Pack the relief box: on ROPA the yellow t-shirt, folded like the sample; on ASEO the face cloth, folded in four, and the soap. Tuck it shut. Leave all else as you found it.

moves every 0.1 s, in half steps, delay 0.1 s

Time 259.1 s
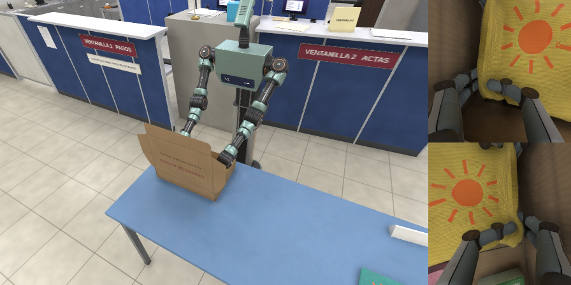C542 R461773469524588460451475416000t500517627i512531647m488535647e472693563 L489773454462592490540526588009t500489629i512463647m488463647e556693522

hold
hold
hold
R500488500496500504500 L501488502495498503500
R499480498492500506500 L500480500491498505500
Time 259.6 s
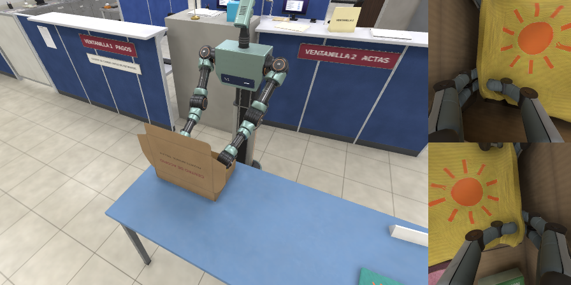C542 R461773469524588460451475416003t500517627i512537647m488538647e472693563 L489773454462592490540526588009t500489629i512463647m488463647e556693522

R502476499489502505500 L498476501489498505500
R500474500489502505500 L498476501488498504500
R500474500492502506500 L501476502491498505500
R500474500494502505500 L501476502491500505500
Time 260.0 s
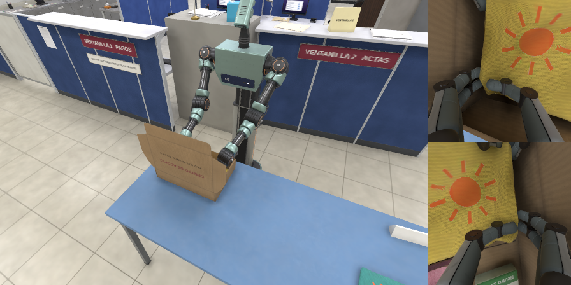C542 R460769468520586454452468419003t500518626i512537647m488538647e476698568 L489769454459590483538534586009t500489629i512463647m488463647e558698527

R503476501495502503500 L503476501494500505500
R502480504495500503500 L501480502
hold
R502496504500500500500 L501496502
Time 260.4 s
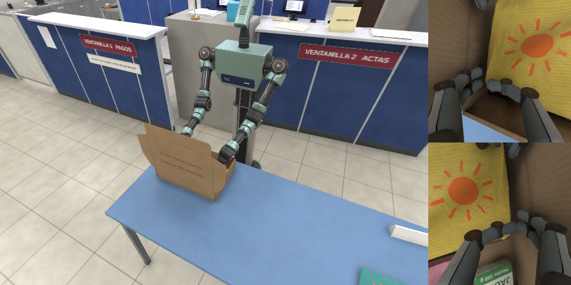C542 R460764468517585450452463421003t500518626i512537647m488538647e479701571 L489764454456587479536538585009t500489629i512463647m488463647e559701531

hold
hold
hold
hold
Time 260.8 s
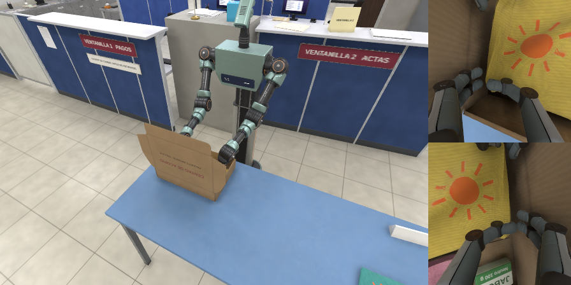C542 R460764468517585450452463421003t500518626i512537647m488538647e479701571 L489764454456587479536538585009t500489629i512463647m488463647e559701531

hold
Rt500467517i500489500m500489499 Lt500533516i500511500m500511500
Rt500449519i500497500m500497499 Lt500543516i500503499m500503499
Rt500458515i500501500m500500499 Lt500539512i500499499m500500499
Rt500471505i500504500m500504500 Lt500525504
Rt500486501 Lt500512500i500497500m500497500
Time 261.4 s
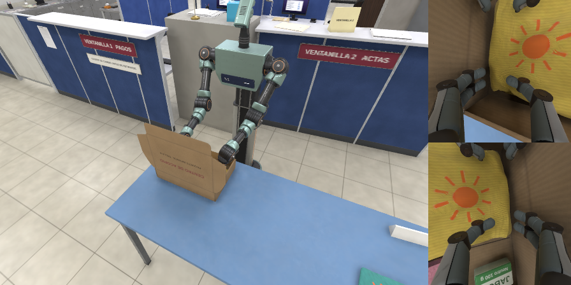C542 R460764468517585450452463421039t500477645i512533647m488533646e479701571 L489764454456588479536538585041t500525645i512467647m488467647e559701531

hold
hold
hold
hold
hold
